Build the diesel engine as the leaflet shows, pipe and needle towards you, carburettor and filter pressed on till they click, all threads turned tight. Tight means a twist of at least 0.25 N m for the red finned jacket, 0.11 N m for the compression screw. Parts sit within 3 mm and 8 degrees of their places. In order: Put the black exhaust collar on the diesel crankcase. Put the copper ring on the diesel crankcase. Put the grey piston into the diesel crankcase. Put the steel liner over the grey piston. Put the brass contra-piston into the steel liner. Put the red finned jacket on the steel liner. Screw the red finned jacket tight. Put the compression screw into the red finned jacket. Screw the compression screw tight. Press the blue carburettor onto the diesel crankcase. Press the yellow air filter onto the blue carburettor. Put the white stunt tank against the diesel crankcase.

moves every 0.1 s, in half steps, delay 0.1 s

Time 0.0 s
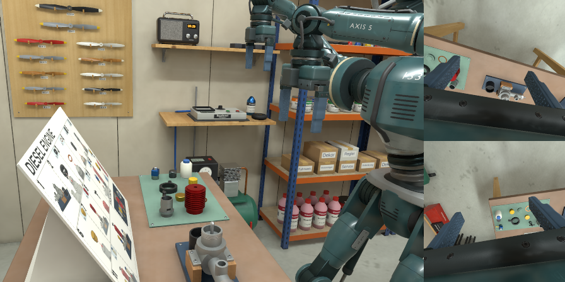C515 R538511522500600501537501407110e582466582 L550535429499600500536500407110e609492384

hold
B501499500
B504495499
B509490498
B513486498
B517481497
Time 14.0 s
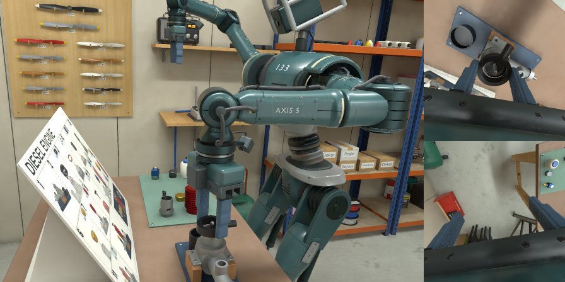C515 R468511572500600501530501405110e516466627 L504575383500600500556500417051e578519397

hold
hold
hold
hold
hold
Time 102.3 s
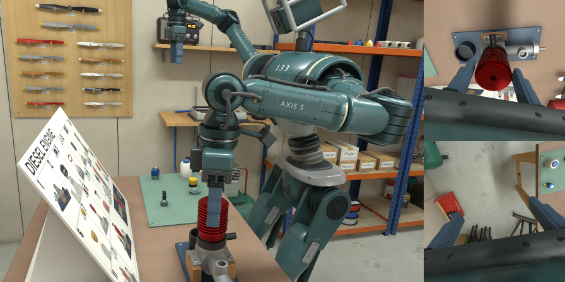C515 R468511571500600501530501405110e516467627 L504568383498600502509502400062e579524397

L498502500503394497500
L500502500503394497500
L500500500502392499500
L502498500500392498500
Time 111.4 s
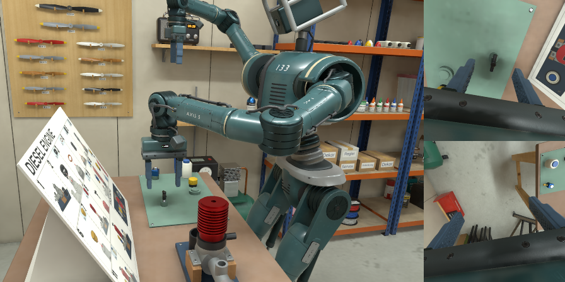C515 R468511571500600501530501405110e516466627 L473586453500600500405500470064e537537415

L504518501
L504526501
L502530500
L500528500
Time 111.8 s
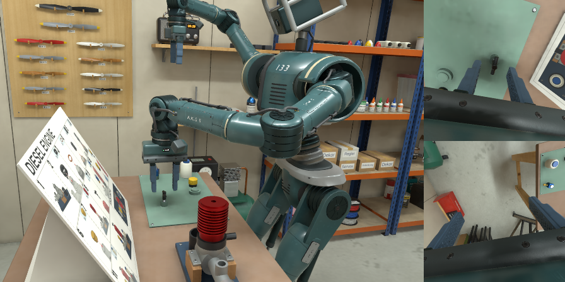C515 R468511571500600501530501405110e516467627 L473589453500600500405500470040e538538415

L500520500
hold
L500502500
hold
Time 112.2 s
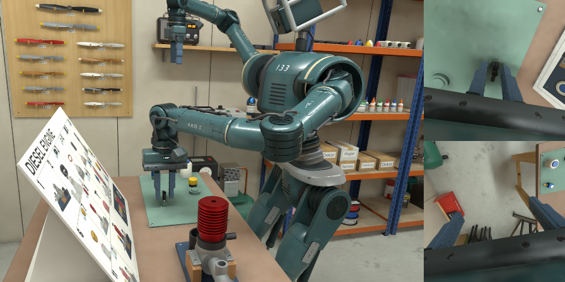C515 R467511571500600501530501405110e516467627 L473593453500600500405500470024e538540415

hold
L500500500500500500476
hold
hold
hold
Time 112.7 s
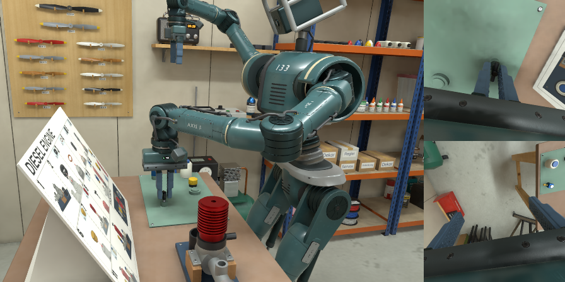C515 R468511571500600501530501405110e516467627 L473593453500600500405500470010e538540415

hold
hold
L500492500
L500478500
L501464494500488500500
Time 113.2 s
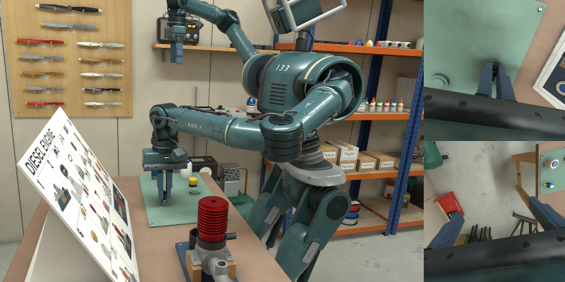C515 R467511571500600501530501405110e516467627 L473593453500600500405500470008e538540415

L506456483500466500500
L514452469500446500500
L520448454500430500500
L524446446500422500500e534476472
